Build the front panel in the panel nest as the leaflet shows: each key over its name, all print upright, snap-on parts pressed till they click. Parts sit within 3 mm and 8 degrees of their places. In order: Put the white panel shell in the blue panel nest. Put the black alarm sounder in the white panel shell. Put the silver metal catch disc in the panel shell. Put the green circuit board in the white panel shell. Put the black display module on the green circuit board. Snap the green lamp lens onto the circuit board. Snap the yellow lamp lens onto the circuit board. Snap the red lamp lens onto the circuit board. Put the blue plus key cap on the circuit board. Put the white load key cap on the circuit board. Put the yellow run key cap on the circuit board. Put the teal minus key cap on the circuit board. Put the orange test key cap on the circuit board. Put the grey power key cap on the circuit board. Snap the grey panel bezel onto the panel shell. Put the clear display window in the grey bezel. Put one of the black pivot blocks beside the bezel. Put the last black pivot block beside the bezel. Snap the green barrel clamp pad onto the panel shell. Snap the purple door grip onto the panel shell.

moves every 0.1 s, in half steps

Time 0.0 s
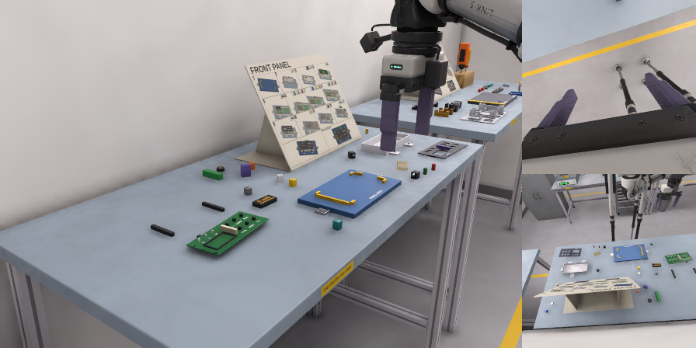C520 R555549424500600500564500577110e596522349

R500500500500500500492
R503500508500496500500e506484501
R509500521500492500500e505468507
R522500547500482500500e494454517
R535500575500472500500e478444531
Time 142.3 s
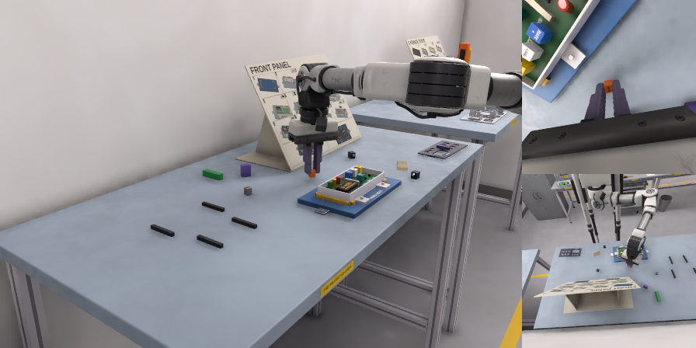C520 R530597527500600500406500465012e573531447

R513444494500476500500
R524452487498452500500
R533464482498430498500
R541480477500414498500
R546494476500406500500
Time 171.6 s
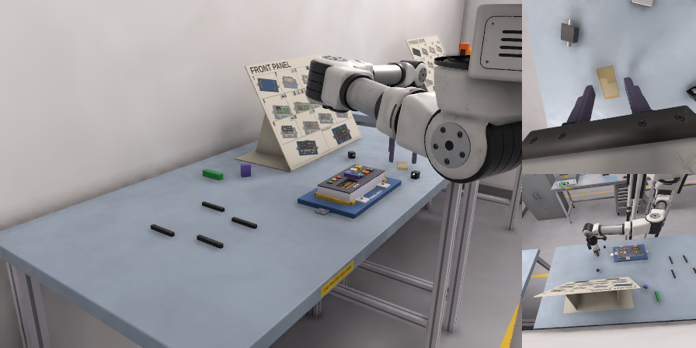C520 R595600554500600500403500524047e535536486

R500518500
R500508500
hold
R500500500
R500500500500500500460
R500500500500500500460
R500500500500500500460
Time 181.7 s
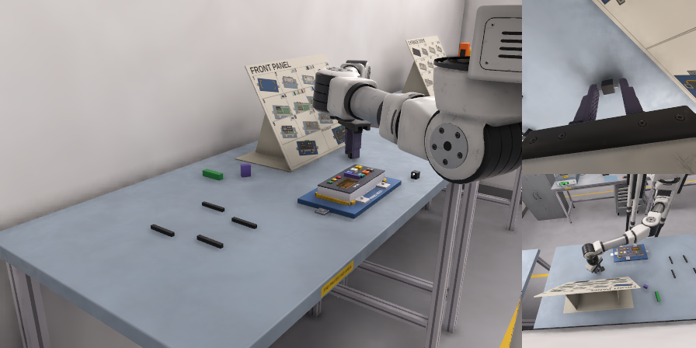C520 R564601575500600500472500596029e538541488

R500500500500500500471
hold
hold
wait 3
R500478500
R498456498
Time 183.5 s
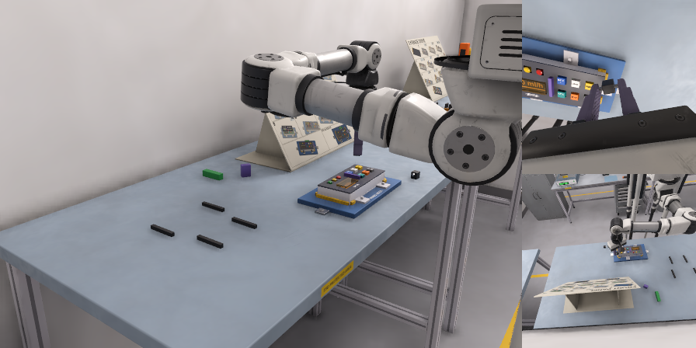C520 R559586528500600501521499598028e501532457

R484500361498542500500
R484500361498542500500
R485502369498540500500
R487504381498536500500
R491508412498526500500
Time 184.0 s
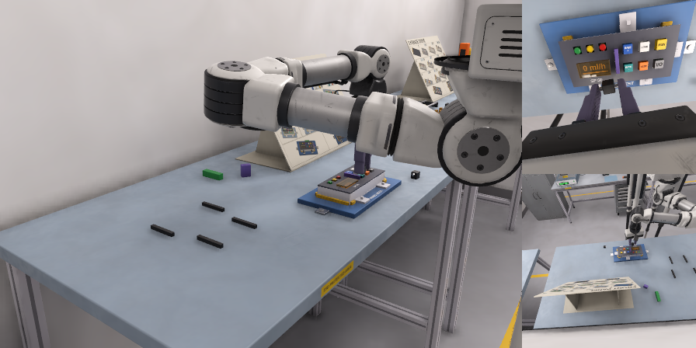C520 R555586497499600501551500586028e488533433

R495510445498516500500
R499508476498508500500
R499504492500504500500
R500500498
hold
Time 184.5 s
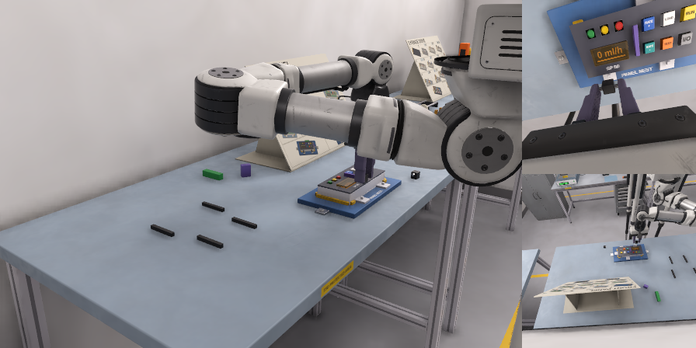C520 R554588487499600500560500580028e487534427

R500502500
R502514500500498500500
R504526501e499518504
R504536501500498500500e498526504
R502538500
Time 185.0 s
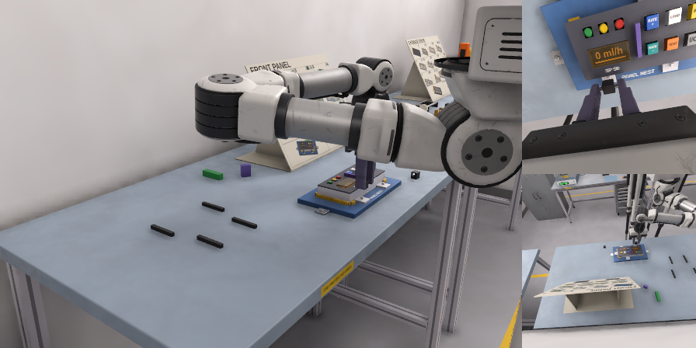C520 R555592487499600500559500581028e486537428

R500528500
R500518500
R500508502
R500508500
hold
hold
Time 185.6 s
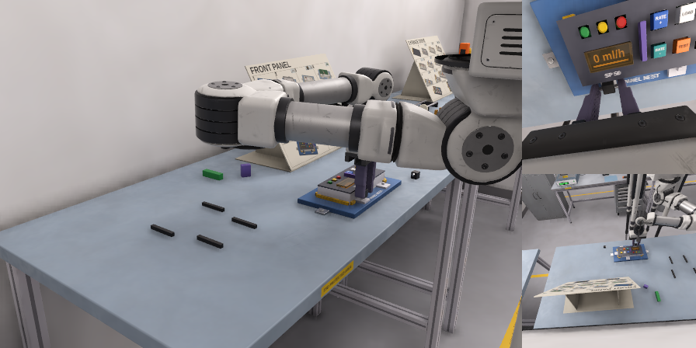C520 R555597487499600500559500581028e486539428

R498506500
R496506499
hold
R500504500
hold
hold
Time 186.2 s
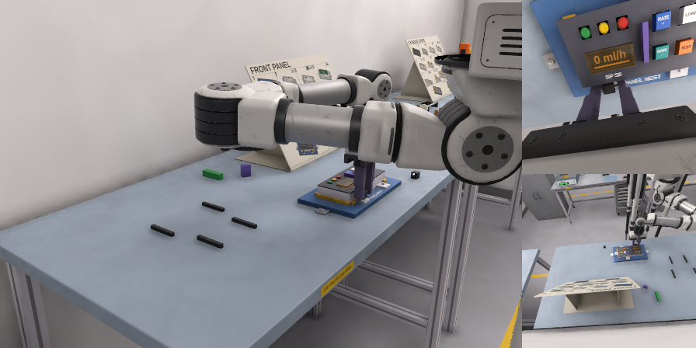C520 R554597487499600500559501581028e486540427

R500506500
R500512500
R500516500
R500518500
hold
R500516500
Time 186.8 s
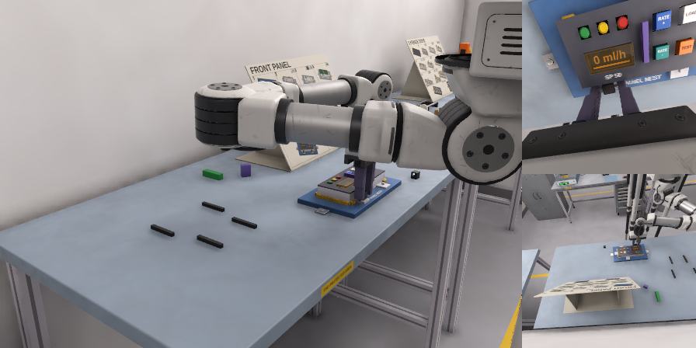C520 R554598487499600500559500581028e486540427

R500508500
R500502500
R500500500
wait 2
R500500500500500500514
hold
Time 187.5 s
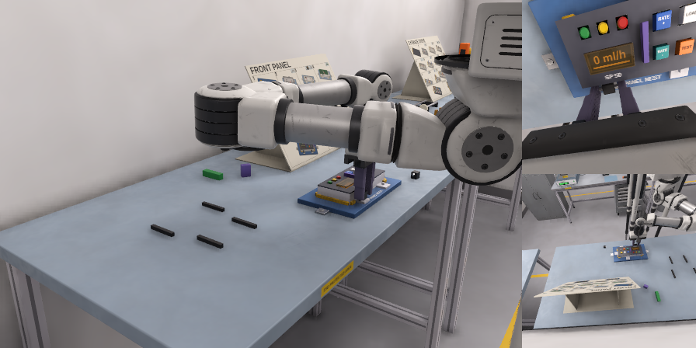C520 R554598487499600500559500581028e486540427

hold
hold
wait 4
R500486500
R500470500
R498458500
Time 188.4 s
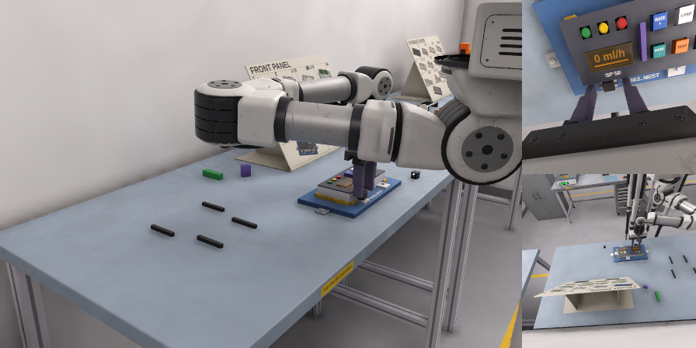C520 R555595487499600500559500581042e486538427

R500454502
R511466511
R525482525500502500509
R548496551498504500500
R569500574498506500500
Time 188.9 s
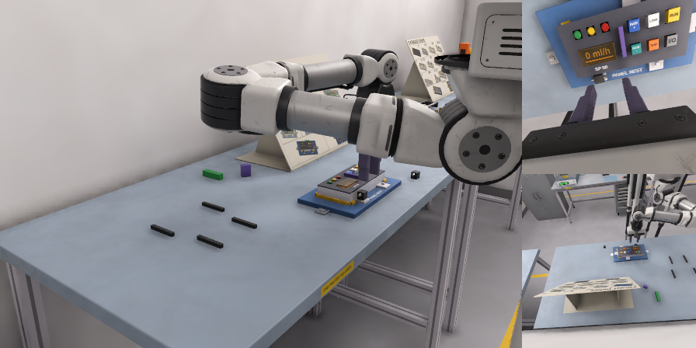C520 R559588492499600500560501580042e489534435

R587502592500506500500
R594500599500506498500
R596500601500508498500e580504617
R596502601500508500500e585508608
R590506596502508500500
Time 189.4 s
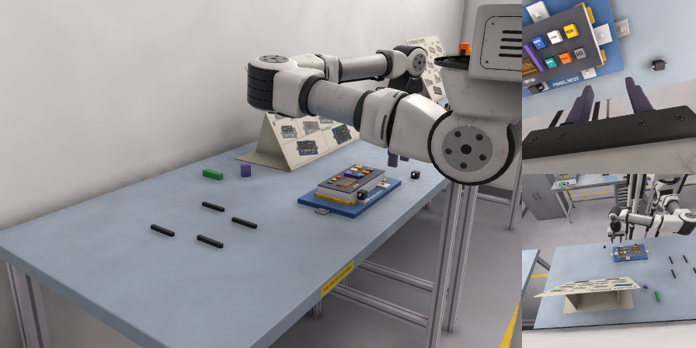C520 R583588517500600499565501576051e508534466

R581506587502506500500
R560510564502504498500
R539512541
R516510520
R505504507
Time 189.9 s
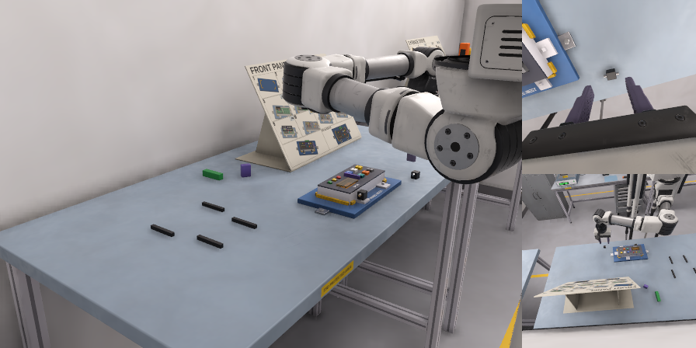C520 R597590531500600500567500574051e522535479

hold
R500500500500502500500
hold
R500500500500500500500
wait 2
R502514500
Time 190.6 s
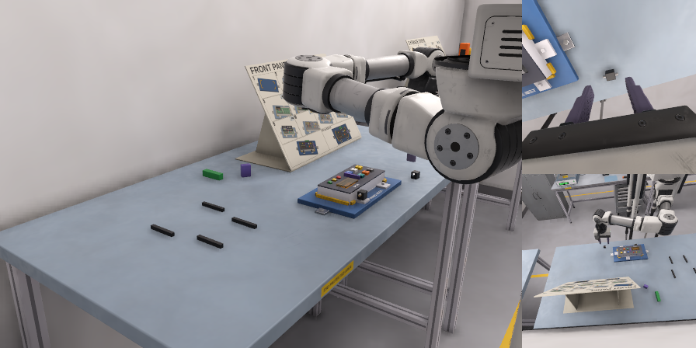C520 R597590531500600500567500574051e522535479

R506526503500502500500
R506534503
R504532502
R500534500
R500532498
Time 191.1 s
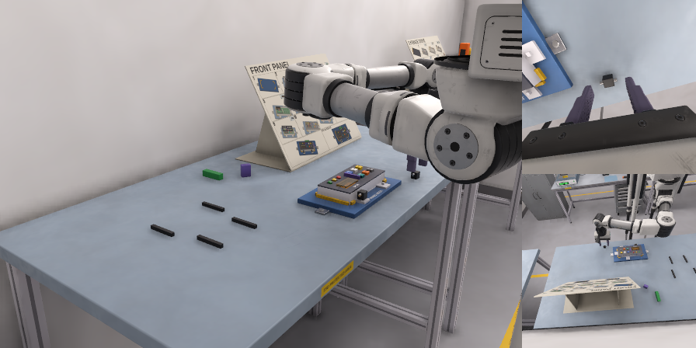C520 R598597532500600500568500573051e523538480

R500524500
R500516500
hold
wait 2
R500500500500500500460
R500500500500500500460
